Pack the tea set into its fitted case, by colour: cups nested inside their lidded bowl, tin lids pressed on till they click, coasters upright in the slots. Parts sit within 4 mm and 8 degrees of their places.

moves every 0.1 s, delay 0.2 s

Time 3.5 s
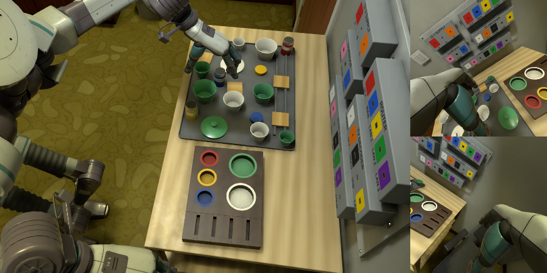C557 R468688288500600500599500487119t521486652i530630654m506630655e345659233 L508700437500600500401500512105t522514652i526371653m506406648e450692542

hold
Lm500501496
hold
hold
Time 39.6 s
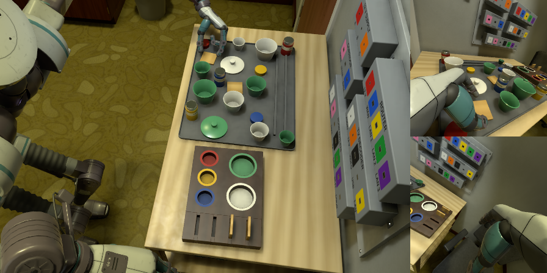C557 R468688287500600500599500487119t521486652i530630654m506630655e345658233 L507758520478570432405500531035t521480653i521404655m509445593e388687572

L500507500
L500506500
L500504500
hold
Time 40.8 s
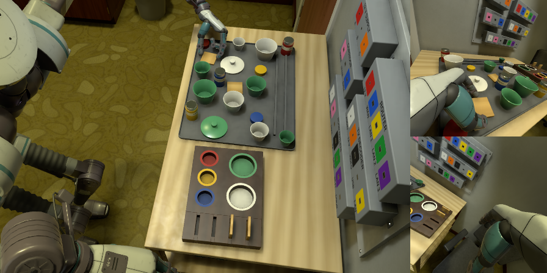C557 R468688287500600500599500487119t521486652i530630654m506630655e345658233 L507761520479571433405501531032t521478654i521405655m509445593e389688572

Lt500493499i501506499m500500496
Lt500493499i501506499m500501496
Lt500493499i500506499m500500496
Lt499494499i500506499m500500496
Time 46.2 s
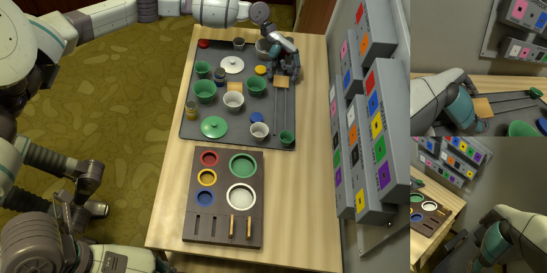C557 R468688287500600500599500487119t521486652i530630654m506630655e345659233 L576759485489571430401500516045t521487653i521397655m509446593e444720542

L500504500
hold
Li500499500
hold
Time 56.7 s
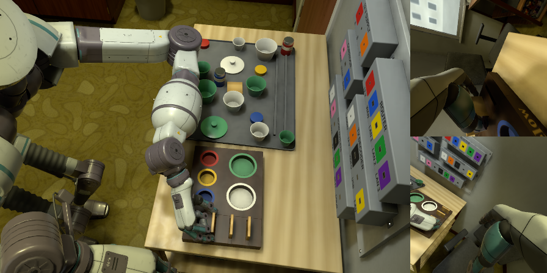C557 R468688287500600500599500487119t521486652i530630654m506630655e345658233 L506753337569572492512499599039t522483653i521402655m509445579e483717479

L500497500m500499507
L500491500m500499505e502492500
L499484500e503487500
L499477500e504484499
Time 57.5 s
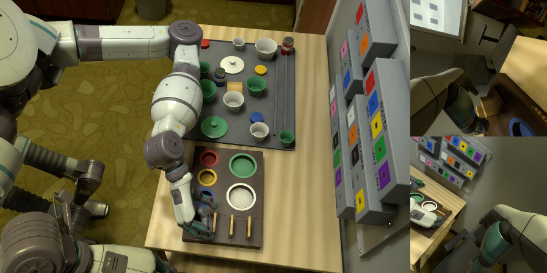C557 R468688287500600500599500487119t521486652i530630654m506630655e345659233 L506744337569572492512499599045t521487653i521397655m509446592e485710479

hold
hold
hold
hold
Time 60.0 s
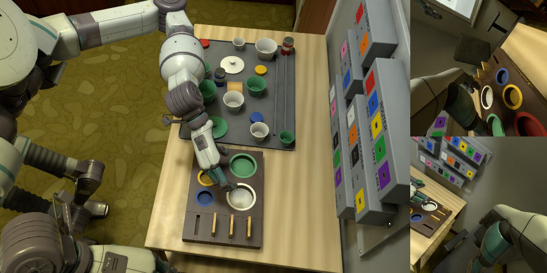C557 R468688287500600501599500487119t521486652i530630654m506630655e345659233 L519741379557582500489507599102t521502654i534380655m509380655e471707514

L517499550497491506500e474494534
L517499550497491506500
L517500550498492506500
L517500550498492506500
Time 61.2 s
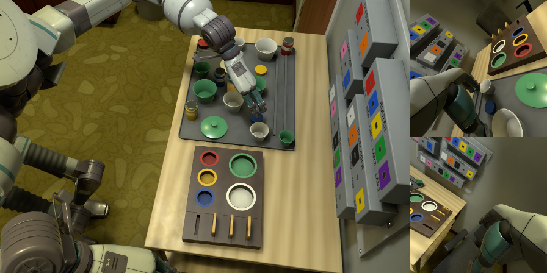C557 R468688288500600501599500487119t521486652i530630654m506630655e345659233 L540741446531595506452510587108t521507653i534378655m509378655e440700550

L517500551498492506500e487493509
L517500551498491505500
L517500550498492505500
L517500551498492506500
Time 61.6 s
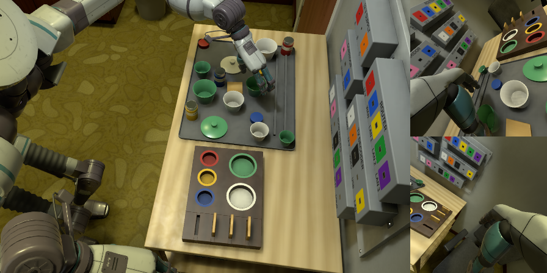C557 R468688287500600501599500487119t521486652i530630654m506630655e345659233 L548741468521598506441508581108t521507653i534378655m509378655e433698554

L517500551498492506500
L518500551498492506500e500497500
L518501551498492506500e502496499
L517501550498492505500e504498498
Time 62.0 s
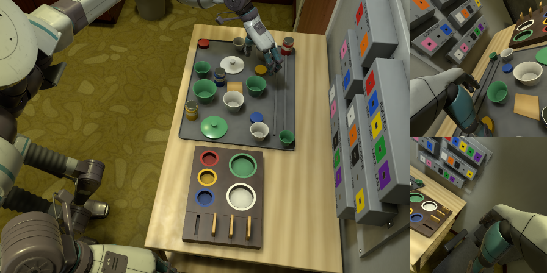C557 R468688287500600501599500487119t521486652i530630654m506630655e345659233 L554741488513599504433506574108t521507653i534378655m509378655e431699556

L516503547499492505500e507500496
L515503543499493505500e507500495
L510506531499495503500
L506509517500497501500
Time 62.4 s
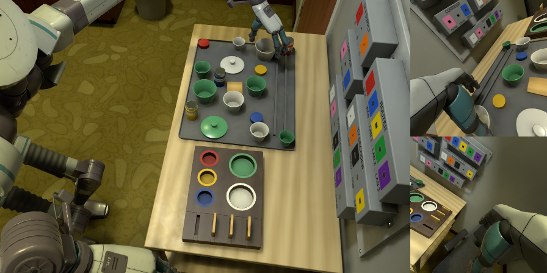C557 R468688288500600500599500487119t521486652i530630654m506630655e345659233 L561742509504600502424502565108t521507653i534378655m509378655e433698555

L502506506
L500502501
hold
hold
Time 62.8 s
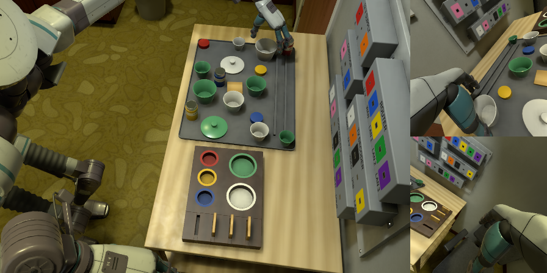C557 R468688288500600500599500487119t521486652i530630654m506630655e345659233 L564745518500600500421500561108t521507653i534378655m509378655e434698554

L499508500500500501500t500498500i500501500m500501500
L498514501t500494500i500504500m500504500
L499515501
L500510500t500494500i500504500m500505500
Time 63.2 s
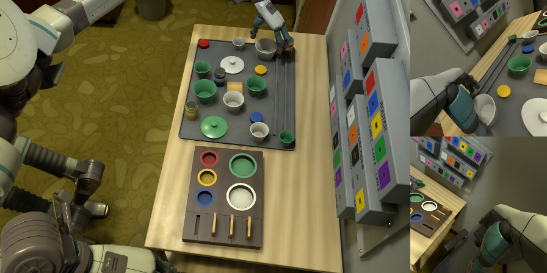C557 R468688287500600500599500487119t521486652i530630654m506630655e345659233 L563747519500600501421499561107t521506653i534378655m509378655e434699554

L500506499t500494500i500504500m500505500
Lt500494500i500504500m500505500
Lt500494500i500504500m500505500
Lt500495500i500504500m500505500
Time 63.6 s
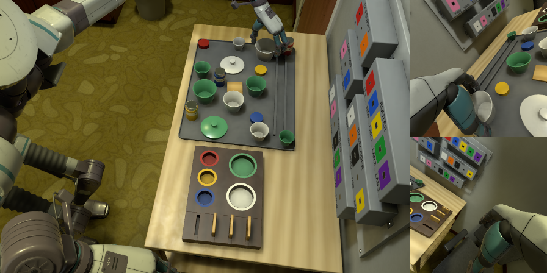C557 R468688288500600500599500487119t521486652i530630654m506630655e345659233 L563751519500600501421499561095t522499653i534383655m509383655e434700554

Lt500495500i500504500m500505500
Lt500495500i500504500m500505500
Lt499500500i500504500m500501500
Lt500501500i500504500
Li500504500m500499500
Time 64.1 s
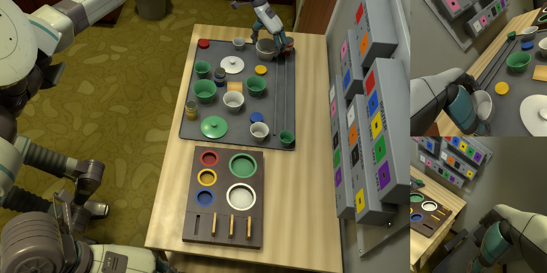C557 R468688287500600500599500487119t521486652i530630654m506630655e345659233 L563751519500600501421499561081t522492653i534390655m509390655e434700554

Li500504500
Lt500498500i500499500m500501500
Lt500493501i500501500m500503500
L500499500t500488500i500503500m500505499
L500493500t500487500i499505500m500506499
L500486499i499506500
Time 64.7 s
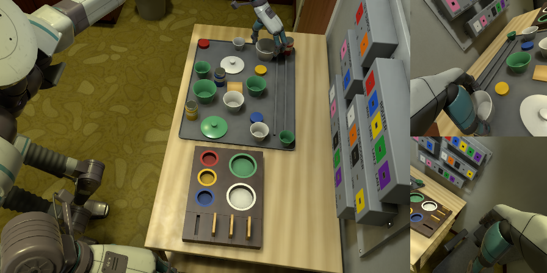C557 R468688287500600500599500487119t521486652i530630654m506630655e345659233 L563751519500600501421499561081t521493653i534392655m509390655e434700554

L498477493i499507500m500507500
L496472484e500489501
L494472470500501501500
L491477459
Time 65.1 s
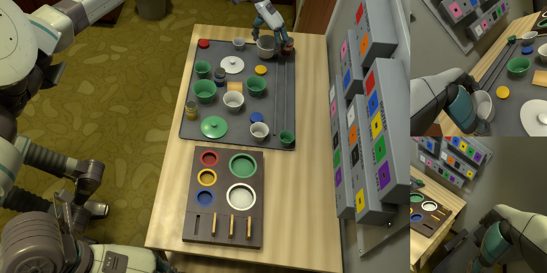C557 R468688288500600500599500487119t521486652i530630654m506630655e345659233 L563744516500600500421500561078t521490653i533393655m509391655e434699554

L490484451500501500500
L489489449500501500500
L489493448500502500500e508497495
L489496449e508495495
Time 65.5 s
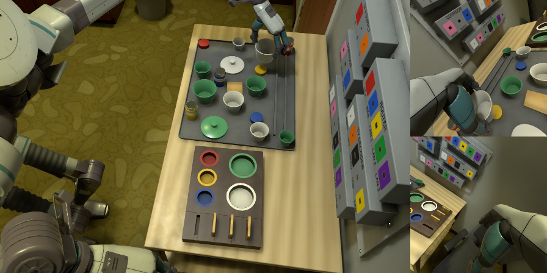C557 R468688287500600500599500487119t521486652i530630654m506630655e345658233 L559735501499600501422499562078t521491653i533393655m509391655e435696554

L489498448499501500500
L489499447499501500500
L489500447499502501500
L489500448e517500487
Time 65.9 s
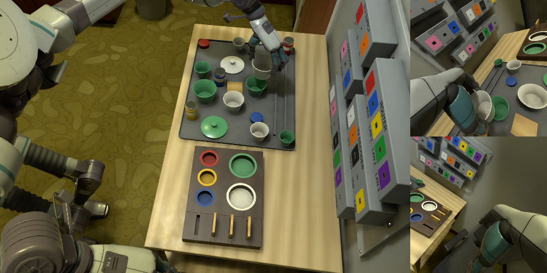C557 R468688287500600500599501487119t521486652i530630654m506630655e345659233 L554733478500600501423499563078t521491653i533393655m509391655e439695551

L489500448500501500500e517497487
L488499448
L488500448499502500500
L489499448
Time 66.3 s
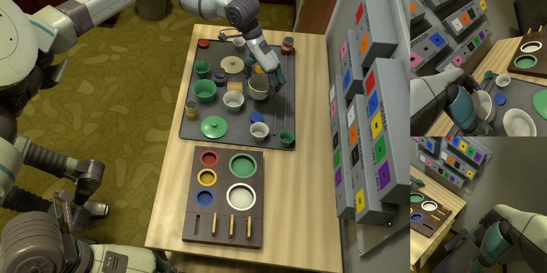C557 R468688288500600500599501487119t521486652i530630654m506630655e345658233 L549733452499600501424499565078t521491653i533393655m509391655e446695546

L489500448500502500500e522499479
L489500448e522497478
L489500448500501500500e523498475
L489500448500501500500e524500472
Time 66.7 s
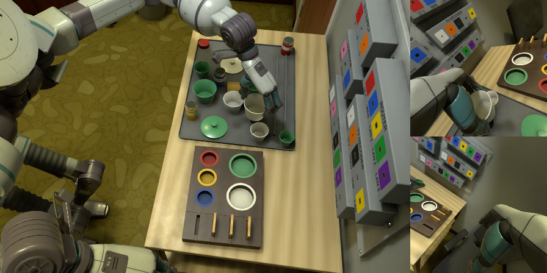C557 R468688288500600500599500487119t521486652i530630654m506630655e345658234 L544733429499600501426499567078t521491653i533393655m509391655e455696537

L489500448e523500472
L489500448499502500500e523500470
L489500448e523500467
L489500448e522499466
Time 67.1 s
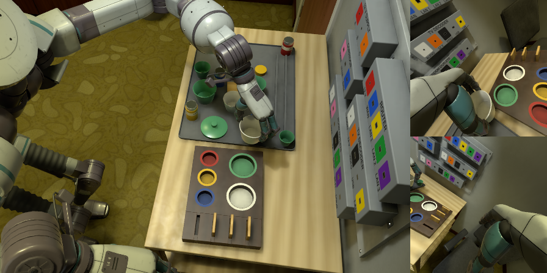C557 R468688288500600500599501487119t521486652i530630654m506630655e345658233 L539734406499600501426499568078t521491653i533393655m509391655e465695525

L488501448500501499500e521499464
L488503448500502499500e520500463
L489505448e519502461
L490508450500501500500e517504462
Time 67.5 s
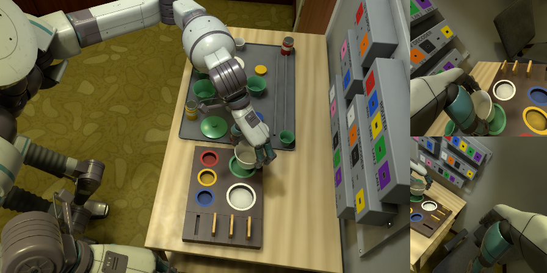C557 R468688288500600500599501487119t521486652i530630654m506630655e345658233 L534734386499600501427499569078t521491653i533393655m509391655e475695510

L491512458500501500500e514505465
L493517468499501500500e509508475
L496519483
L499518495
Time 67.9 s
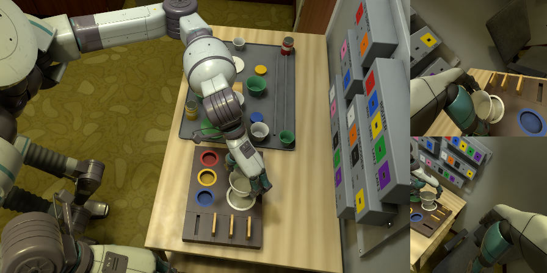C557 R468688287499600500599501487119t521486652i530630654m506630655e345658233 L529739363499600501429498570078t521491653i533393655m509391655e482696493

L500510501
L500503501
hold
hold
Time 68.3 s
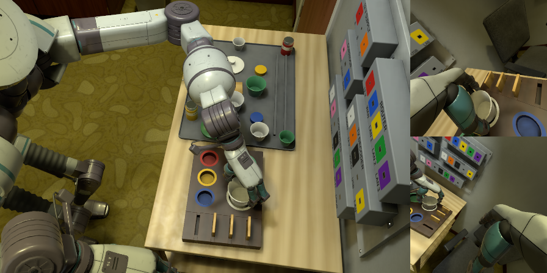C557 R468688288500600500599500487119t521486652i530630654m506630655e345659233 L529745360499600500429499571078t521491653i533393655m509391655e483700490

L500502499501500499500
L501505499
L501507499
L500508500
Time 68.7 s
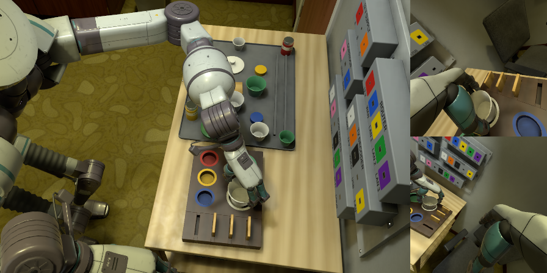C557 R468688287500600500599500487119t521486652i530630654m506630655e345659233 L529745360500600501429499571078t521491653i533393655m509391655e483700490

L499507500
L500506500
L500504500
hold
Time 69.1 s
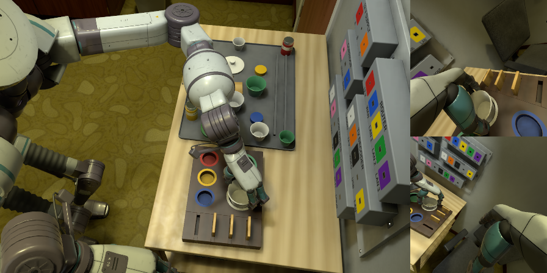C557 R468688287500600500599500487119t521486652i530630654m506630655e345659233 L529748360500600501429499571078t521491653i533393655m509391655e483702490

L500501500
hold
hold
Lt498506500i500494500m500493500
Lt497507500i500493499
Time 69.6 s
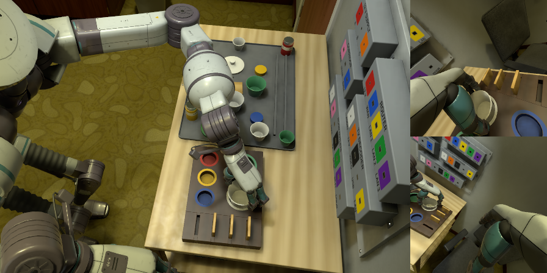C557 R468688287500600500599500487119t521486652i530630654m506630655e345659233 L529749360500600501429499571078t521491653i533393655m509391655e483703490

Lt497507500m501493500
Lt498506500i499494500m500493500
Lt499505500i498499501m498496500
Li497500501
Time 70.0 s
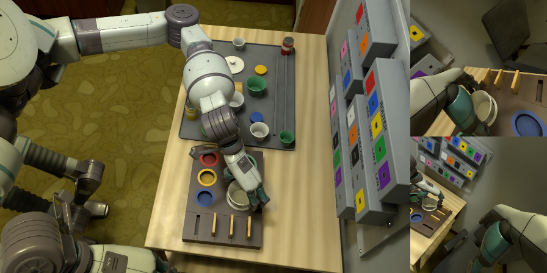C557 R468688287500600500599500487119t521486652i530630654m506630655e345659233 L529749360500600501429499571091t519497653i533387654m509384655e483703490

Li498498500m497500500
hold
Li499497500
hold
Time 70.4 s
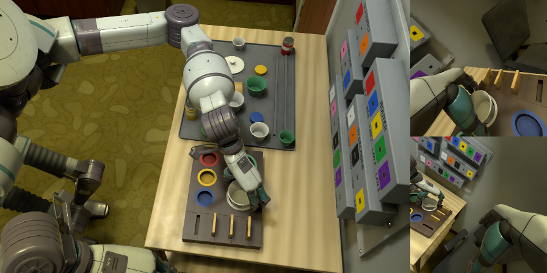C557 R468688287500600500599500487119t521486652i530630654m506630655e345659233 L529749360500600501429499571098t518502653i531385655m507381655e483703490

hold
L500492500t504499500i504501500m503503500
L500484502i504500500m503501500
L499478510500501500500t503501500i503499500e498486509
L499478521500502500500t501500500i501499500m501500500
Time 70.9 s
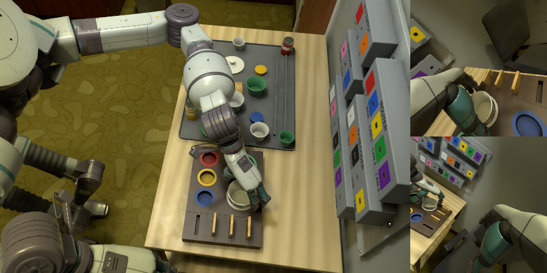C557 R468688287500600500599500487119t521486652i530630654m506630655e345659233 L529748360500600501429499571099t518501653i531382655m506381655e483702490

L500482534500502500500t500495501i500502500m500503500
L499490544t500499500i500500499m500501500
L499496550500502501500i500499500e480497543
L499499551500502501500t500496500i500501500m500502499e478497542
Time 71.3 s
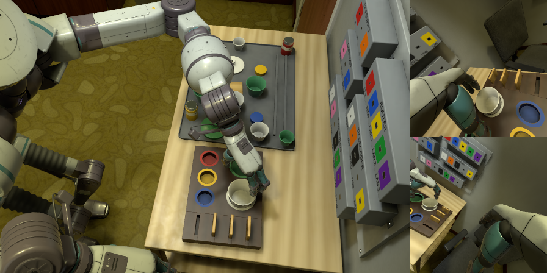C557 R468688287500600501599500487119t521486652i530630654m506630655e345659233 L529739371501600501431500572095t521499654i534383655m509383655e481698498

L499500551500502501500t500501500m500500499e476499541
L499500551500502501500t500496500i500504500m500502499e474501541
L499500551500502501500t500503500i500500499m500498501e472500540
L500500551500502501500i500499500m500499501e472500536
